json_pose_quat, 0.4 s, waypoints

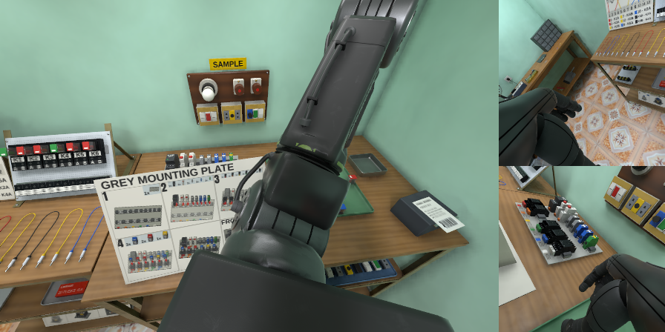R 76 -552 917, 16 22 -96, 83 -56 1, 25, tips 12 13 105, 12 66 105, 5 37 62, -8 34 55, -18 33 50. L 507 257 1161, 0 0 -100, -100 0 0, 81, tips 13 10 103, 18 -89 104, 3 -90 105, -11 -90 102, -24 -88 86. Base. Head -75 43. Camera 73 -81 1404, 19 -71 -68, -97 -26 0
{"right": {"position": [0.076, -0.552, 0.917], "rotation": [0.061, -0.875, -0.464, -0.125], "gripper": 0.025, "thumb": [0.012, 0.013, 0.105], "index": [0.012, 0.066, 0.105], "middle": [0.005, 0.037, 0.062], "ring": [-0.008, 0.034, 0.055], "little": [-0.018, 0.033, 0.050]}, "left": {"position": [0.507, 0.257, 1.161], "rotation": [0.001, 0.707, -0.707, -0.001], "gripper": 0.081, "thumb": [0.013, 0.010, 0.103], "index": [0.018, -0.089, 0.104], "middle": [0.003, -0.090, 0.105], "ring": [-0.011, -0.090, 0.102], "little": [-0.024, -0.088, 0.086]}, "base": [0.000, 0.000, 0.000], "head": [-1.309, 0.751]}

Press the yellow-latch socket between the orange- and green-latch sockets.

{"right": {"position": [-0.019, -0.534, 0.894], "rotation": [0.007, -0.967, -0.254, -0.029], "little": [-0.017, 0.033, 0.050]}, "left": {"position": [0.506, 0.257, 1.161], "rotation": [0.001, 0.707, -0.707, 0.000]}}
